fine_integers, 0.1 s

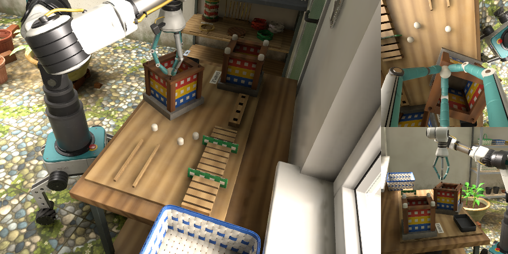R 451 -330 984, 0 0 -100, -34 94 -1, 14, tips 0 -13 197, 13 7 199, -11 7 198. Base. Camera 330 -1150 1481, 17 73 -67, 98 -19 5
45077,-33033,98403,-5493,30893,-74,1445,0,-1269,19727,1282,735,19873,-1135,715,19801,0,0,0

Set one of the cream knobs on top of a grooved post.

45015,-32927,98138,-5486,30906,62,1787,0,678,18941,-1750,-1052,18373,1723,-747,18410,11,-3,2
